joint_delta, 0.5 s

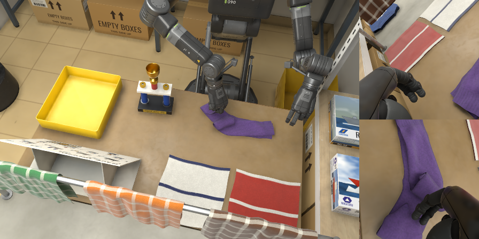R joints 100 23 -115 90 91 -55 24, 481 -64 59, -28 -26 -92, 68 62 -38, 31, tips 15 24 124, 24 70 126, 6 70 125, -10 40 66, -21 39 60. L joints 40 17 -4 101 27 -99 -4, 547 241 127, 0 0 -100, -96 28 0, 44, tips 15 -17 125, 24 -76 125, 6 -76 125, -10 -40 66, -21 -39 59. Torso joints 295. Base. Camera 1293 -111 1173, -53 -7 -84, -14 99 1

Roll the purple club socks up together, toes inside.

R499645474693238655682501t500499500i500500500m500500500r500500500l500500500 L499500499498499502499501t500500500i500500500m500500500r500500500l500500500 T501 B500500500
